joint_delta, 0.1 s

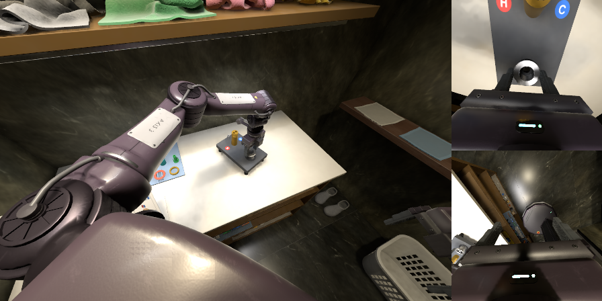R joints 156 67 -143 131 -84 23 -156, 355 -300 294, 0 0 -100, -87 -50 0, 110. L joints 89 15 -113 52 -71 12 20, 614 162 101, 1 1 -100, 94 -33 0, 56. Torso joints 822. Base. Camera 124 38 688, 56 31 -77, 48 -88 0

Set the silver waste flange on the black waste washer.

R499499500498501500499500 L493498499490506509493490 B500500500
